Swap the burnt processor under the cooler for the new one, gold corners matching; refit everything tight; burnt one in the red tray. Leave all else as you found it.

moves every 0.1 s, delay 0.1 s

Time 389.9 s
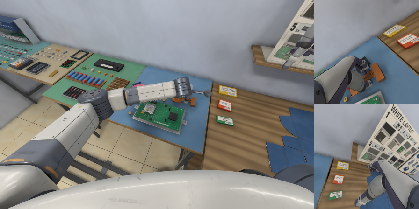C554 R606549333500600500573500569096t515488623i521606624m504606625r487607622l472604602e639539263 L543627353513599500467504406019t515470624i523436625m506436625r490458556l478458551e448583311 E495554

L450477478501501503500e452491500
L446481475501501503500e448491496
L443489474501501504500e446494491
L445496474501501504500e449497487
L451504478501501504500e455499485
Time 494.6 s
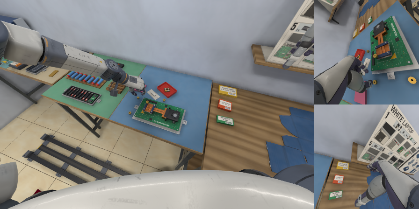C554 R606549333500600500572500569096t515488623i521606624m504606625r487607622l472604602e640538263 L475626363498599516401500489012t515473624i515433625m506457574r490459566l478461560e414523307 E495554

L493506509486495498500e503518507
Le501511504
L499501501
hold
hold
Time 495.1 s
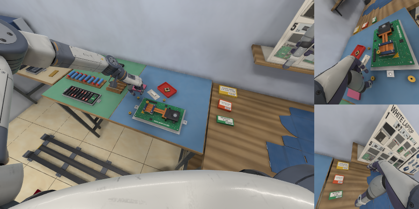C554 R606549333500600500572500569096t515488623i521606624m504606625r487607622l472604602e640539263 L472628365500600500401500483012t515473624i515433625m506457574r490459566l478461560e415530310 E495554

L500502500
L500506500e497507501
L500511500e494514501
L500515500e493518501
L500516501e496518502
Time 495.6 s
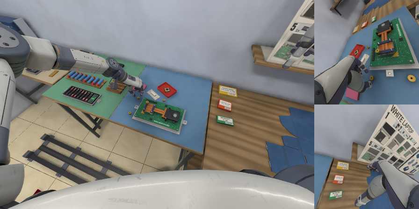C554 R606549333500600500573500569096t515488623i521606624m504606625r487607622l472604602e639538263 L472631365500600500401500483012t515473624i515433625m506457574r490459566l478461560e414532310 E495554

L500515501e498515502
L500511500e498513502
L500507500e496510500
hold
hold
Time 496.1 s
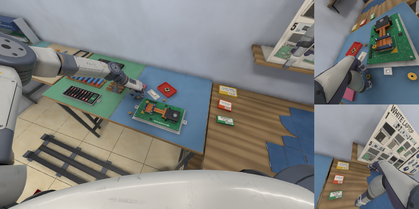C554 R606549333500600500572500569096t515488623i521606624m504606625r487607622l472604602e639539263 L472637366500600500401500483012t515473624i515433625m506457574r490459566l478461560e412539310 E495554

hold
Lt500496500i500505500
hold
Lt500496500i500506500
Lt500496500i501506500
Lt500496500i501506500
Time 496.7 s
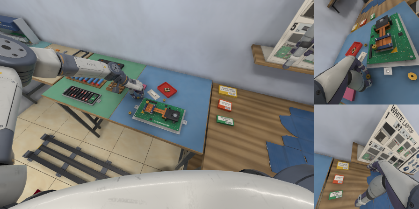C554 R606549333500600500572500569096t515488623i521606624m504606625r487607622l472604602e639539263 L472637366500600500401500483006t515469624i515438626m506457574r490459566l478461560e412540310 E495554

Lt500500499i500503499
Lt501496499i501506498r500500499l501500499
Lt501491497i502510496m500500497r500500497l501500497
Lt501487496i502511496
L500497500m501500497r500500497l501500497
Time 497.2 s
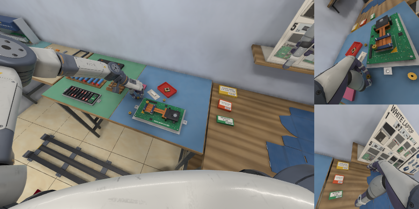C554 R606549333500600500572500569096t515488623i521606624m504606625r487607622l472604602e640539263 L472637366500600500401500483003t515468624i516442625m506457572r490459564l479461558e412540310 E495554

L500494500m501500497r500500497l501500497
L500488500m500500497r500500497e495497498
L500485500m500500497r500500497l500500498e493497497
L500486500m500500497r500500497l500500498e491499496
L500491499e495499498
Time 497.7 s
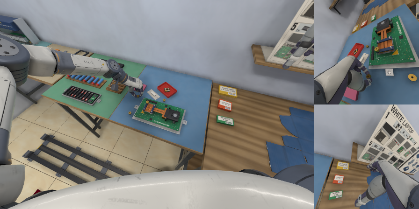C554 R606549333500600500572500569096t515488623i521606624m504606625r487607622l472604602e640539263 L472632366500600501401500483002t516467624i516441625m507456568r490460560l479461554e410538309 E495554

L500496499t501490497m500500497r500499498l500499498e498501500
L500498500
hold
Lm500499498r499499499l500499499
hold
Le497506500
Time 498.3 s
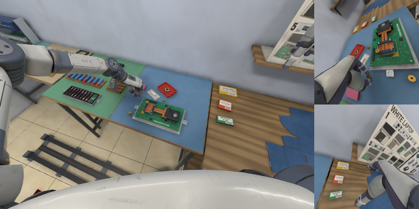C554 R606549333500600500572500569096t515488623i521606624m504606625r487607622l472604602e640539263 L472630365500600500401500483003t516467624i516441625m507456564r490459557l479460552e409538309 E495554

Lt500490497r500499499l500499499e491514498
Le487519496
Le486522495
Le487525495
Le489528494
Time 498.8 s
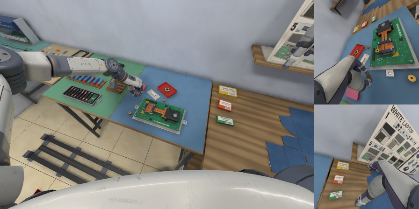C554 R606549333500600500572500569096t515488623i521606624m504606625r487607622l472604602e640539263 L473630365500600500401500483003t516467624i516441625m507455563r490458556l478458551e404544307 E495554

Re500501500 Le490528494
Le489534493
Le490536492
Le495532493
Le497530493
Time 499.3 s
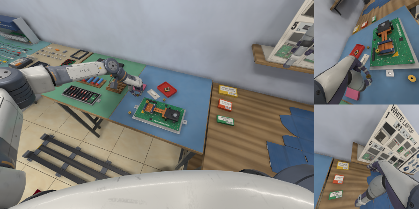C554 R606548333500600500572500569096t515488623i521606624m504606625r487607622l472604602e639538263 L472629365500600500401500483003t516467624i516442625m507455563r490458556l478458551e399557304 E495554

Le499532493
Le502534493
Le504535492
Le507534493
Le509532493
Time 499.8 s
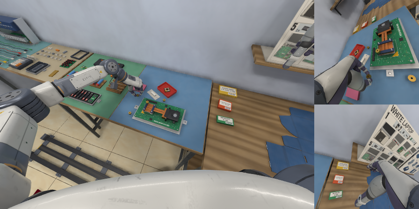C554 R606549333500600500572500569096t515488623i521606624m504606625r487607622l472604602e639538263 L472630365500600500401500483003t516467624i516442625m507455563r490458556l478458551e399574300 E495554

Le512532493
Le514530494
L500501500
hold
hold
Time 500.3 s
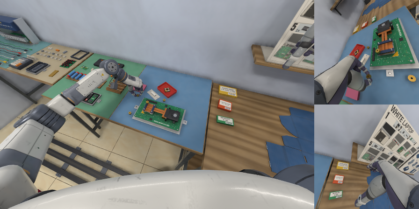C554 R606549333500600500573500569096t515488623i521606624m504606625r487607622l472604602e640539263 L473630365500600500401500483003t516467624i516442625m507455563r490458556l478458551e404588297 E495554

hold
L499490500501497494500
L498481499503493487500
L496476498503489481500
L497477496501487479500
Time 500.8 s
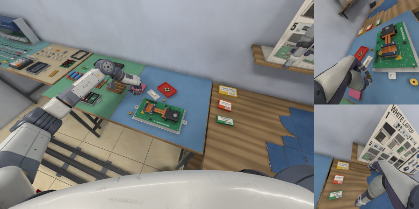C554 R606549333500600500572500569096t515488623i521606624m504606625r487607622l472604602e639539263 L472626365511599503403511477003t516467624i516442625m507455563r490458556l478458551e401589294 E495554

L498478496498484477500
L500479494495482475500
L500481492492479473500
L500482490489476472500
L501484488486474472500
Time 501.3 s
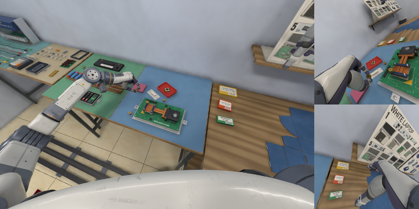C554 R606549333500600500572500569096t515488623i521606624m504606625r487607622l472604602e639539263 L473615363549587506427545449003t516467624i516442625m507455563r490458556l478458551e392596281 E495554

L503484487484474473500
L506487489487480480500e477486482
L505492492491488487500e469458500
L503496495494493492500e468438513
L498499497494492494500e476440514
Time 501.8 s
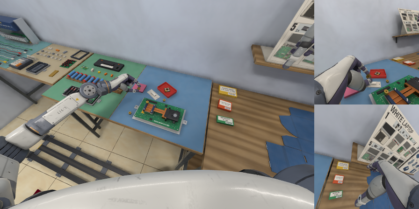C554 R606549333500600500573500569096t515488623i521606624m504606625r487607622l472604602e639538263 L476608358573568510465550420003t516467624i516442625m507455563r490458556l478458551e382593270 E495554

L497499498493492495500
L499499496493493495500
L501498496494493494500
L501498496494493494500
L501498496494493494500
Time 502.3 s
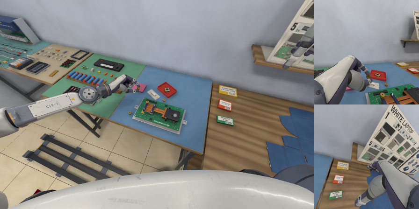C554 R606549333500600500572500569096t515488623i521606624m504606625r487607622l472604602e640538263 L476606356578561513481543412003t516467624i516442625m507455563r490458556l478458551e374571275 E495554

L503497493489489492500e499472508
L504497489483482489500e501466511
L505497486478477488500e503470511
L506499483474475490500e505477511
L507501483472474492500e507488512
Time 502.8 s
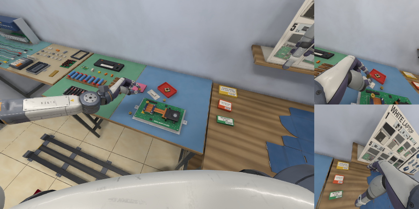C554 R606549333500600500573500569096t515488623i521606624m504606625r487607622l472604602e640539263 L477605352583552521512520403003t516467624i516442625m507455563r490458556l478458551e374558279 E495554

L508503482471474496500e510496515
L508504482471474500500e516503520
L509504483471476505500e522501527
L509505485473478509500e531492535
L509506488475480514500
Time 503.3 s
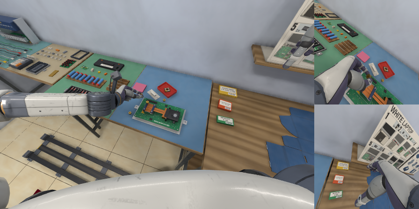C554 R606549333500600500572500569096t515488623i521606624m504606625r487607622l472604602e640539263 L481607343572563528553476419003t516467624i516442625m507455563r490458556l478458551e380555287 E495554

L509507491476480517500
L509507494477481520500
L508508496479482522500
L508509498480483525500e565482535
L508511500481483526500e568486530
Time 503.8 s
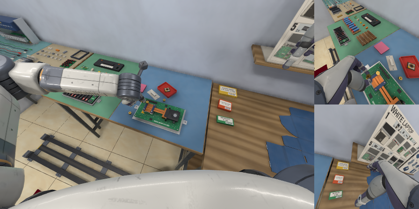C554 R606549333500600500573500569096t515488623i521606624m504606625r487607622l472604602e640539263 L482612338539590517583473451003t516467624i516442625m507455563r490458556l478458551e402548306 E495554

L507511501484483527500t499490497r500499500e569491524
L506514501487485526500e563498517
L504513501492491518500e547498510
L502513501497496508500e523498504
L499512500e507499501
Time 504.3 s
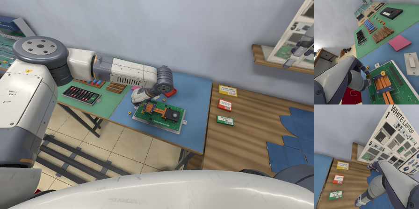C554 R605549333500600500572500569096t515488623i521606624m504606625r487607622l472604602e639539263 L483618338500600500597500475003t515467624i516441625m507455563r490457556l478458551e431544316 E495554

L499510500
L500508500
L501507500
L501504500
hold
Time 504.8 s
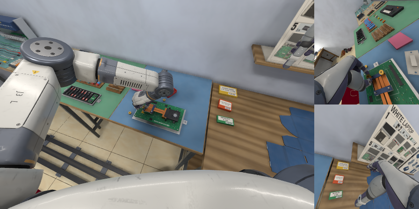C554 R606549333500600500572500569096t515488623i521606624m504606625r487607622l472604602e639538263 L483622338500600500597500476003t515467624i516441625m507455563r490457556l478458551e434545317 E495554

hold
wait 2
L500502500
L500505500
L500506500
L500505500
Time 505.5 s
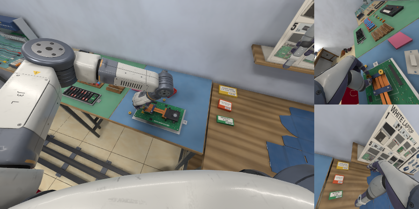C554 R606549333500600500572500569096t515488623i521606624m504606625r487607622l472604602e639538263 L484623338500600500597500476003t515467624i516441625m507455563r490457556l478458551e434545317 E495554

L500504500
hold
hold
hold
Le495513500
Re500500500 Le491524499
